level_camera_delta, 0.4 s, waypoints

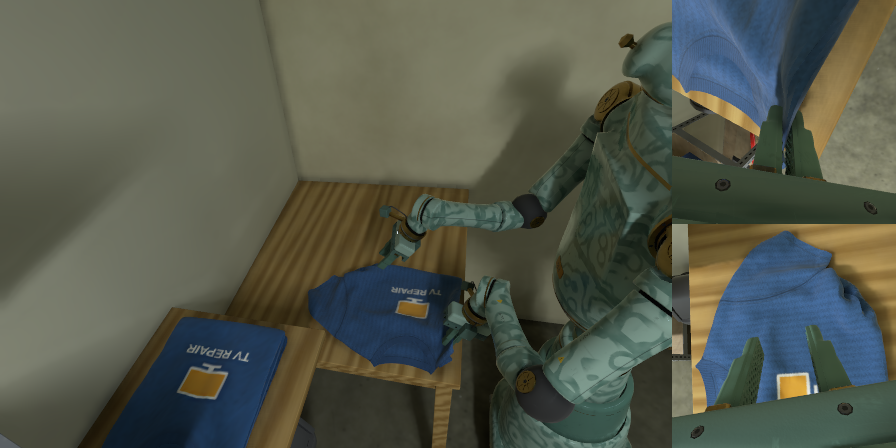R 31 835 820, -57 81 11, 17 -1 98, 39. L 180 981 638, -44 90 2, 87 43 -22, 5. Base. Camera 1042, -8 64 76, 99 12 0

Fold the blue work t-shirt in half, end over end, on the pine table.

R500500500 L500499500499500499498 B500500500
